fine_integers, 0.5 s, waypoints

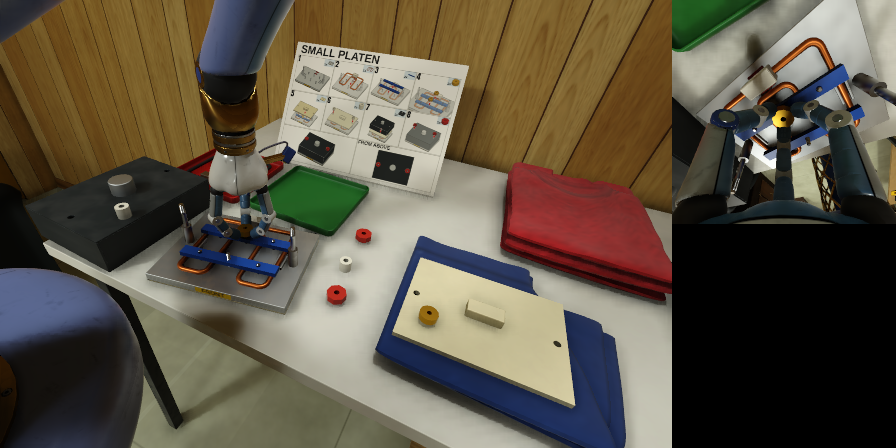R 474 45 51, 1 0 -100, -82 -57 -1, 19, tips 0 -18 146, 15 9 146, -15 9 146. Camera 109 -271 416, 74 30 -60, 42 -90 7
47439,4519,5065,-27787,14593,-92,1942,0,-1798,14603,1516,883,14629,-1540,853,14634

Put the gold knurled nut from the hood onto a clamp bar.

47338,4530,4917,-23692,20595,-104,414,0,-447,13953,-334,-67,13579,209,-196,13584
